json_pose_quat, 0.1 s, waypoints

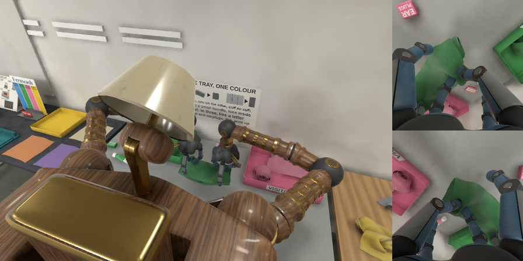R 596 -94 1029, 11 0 -99, 1 100 0, 5, tips 0 -5 176, 95 0 182, 2 20 176, -96 0 182. L 596 97 1030, 10 0 -99, 1 100 0, 8, tips 0 10 178, 84 0 181, 1 -18 178, -116 0 178. Base. Camera -251 -242 1908, 75 27 -60, 34 -94 -1
{"right": {"position": [0.596, -0.094, 1.029], "rotation": [0.054, 0.003, 0.999, -0.001], "gripper": 0.005, "thumb": [0.000, -0.005, 0.176], "index": [0.095, 0.000, 0.182], "middle": [0.002, 0.020, 0.176], "ring": [-0.096, 0.000, 0.182]}, "left": {"position": [0.596, 0.097, 1.030], "rotation": [0.051, 0.006, 0.999, 0.001], "gripper": 0.008, "thumb": [0.000, 0.010, 0.178], "index": [0.084, 0.000, 0.181], "middle": [0.001, -0.018, 0.178], "ring": [-0.116, 0.000, 0.178]}, "base": [0.000, 0.000, 0.000]}

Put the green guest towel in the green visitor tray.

{"right": {"position": [0.596, -0.090, 1.029], "rotation": [0.054, 0.003, 0.999, -0.003], "gripper": 0.000, "thumb": [0.000, 0.006, 0.169], "index": [0.092, 0.000, 0.182], "middle": [0.000, 0.003, 0.167], "ring": [-0.094, 0.000, 0.182]}, "left": {"position": [0.596, 0.101, 1.029], "rotation": [0.050, 0.006, 0.999, -0.001], "gripper": 0.000, "thumb": [0.000, -0.004, 0.169], "index": [0.080, 0.000, 0.181], "middle": [0.000, 0.003, 0.165]}, "base": [0.009, 0.045, 0.001]}
